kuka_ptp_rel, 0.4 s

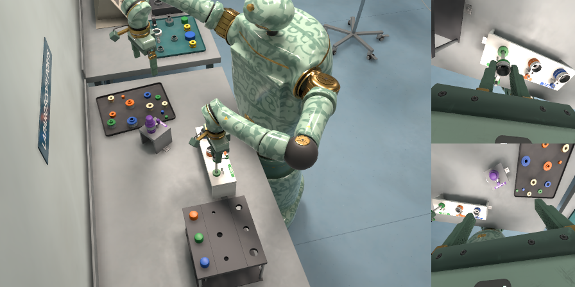R joints 136 43 -99 98 -107 128 -170, 463 -221 388, 0 0 -100, 0 -100 0, 110. L joints 111 37 -100 119 128 -101 -82, 418 132 190, -1 0 -100, -23 -97 0, 26. Torso joints 284. Base. Camera 920 810 1254, -38 -52 -76, -80 59 0

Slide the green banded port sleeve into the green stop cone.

L: PTP_REL {A1 -2.78, A2 -0.13, A3 -0.56, A4 0.09, A5 -3.63, A6 1.33, A7 -0.08}
L: GRIP(16.4)
